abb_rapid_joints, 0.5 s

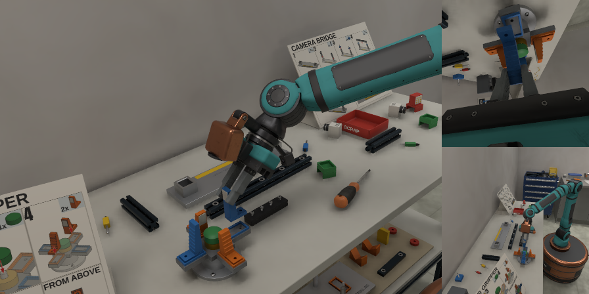R joints -46 0 110 46 44 -71, 464 573 141, 0 72 -69, -100 0 0, 21. Camera -116 944 620, 75 -47 -47, -57 -81 -9
MoveAbsJ [-45.7,-0.4,109.5,45.9,44.2,-70.8], vmax, fine, tool0;
g_MoveTo 21.1;

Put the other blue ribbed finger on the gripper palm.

MoveAbsJ [-47.1,0.3,110.0,46.8,43.7,-72.3], vmax, fine, tool0;
g_MoveTo 0.0;
